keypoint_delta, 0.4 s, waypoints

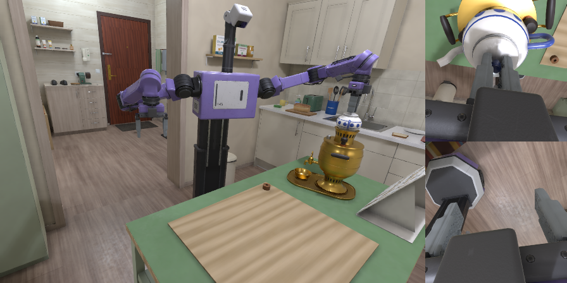R -232 294 880, 0 100 0, -94 0 -34, 94. L 652 165 1011, 0 100 0, -79 0 -61, 13. Base. Camera 578, 2 34 94, 100 -6 0

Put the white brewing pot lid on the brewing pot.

R500500500 L500500500488500491512500509 B500500500
